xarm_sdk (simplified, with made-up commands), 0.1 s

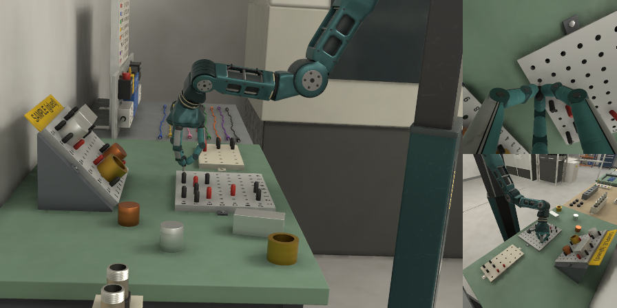R 490 193 63, 0 0 -100, -88 48 0, 6, tips 0 -12 151, 9 5 151, -10 5 151. Base. Camera -238 1686 499, 36 -90 -24, -92 -38 6
arm.set_servo_cartesian([489.6, 192.8, 63.0, -179.8, -0.2, -118.7])
arm.set_gripper_position(32)
arm.move_thumb(0.0, -11.7, 151.1)
arm.move_index(9.3, 5.4, 151.0)
arm.move_middle(-9.5, 5.5, 151.3)
base.move(0.0, 0.0, 0.0)

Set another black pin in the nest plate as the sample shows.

arm.set_servo_cartesian([489.9, 192.0, 56.9, -179.9, 0.1, -118.7])
arm.set_gripper_position(26)
arm.move_thumb(0.0, 4.3, 142.1)
arm.move_index(-10.7, -5.7, 137.0)
arm.move_middle(11.5, -7.5, 136.3)
base.move(0.2, 0.0, 0.0)
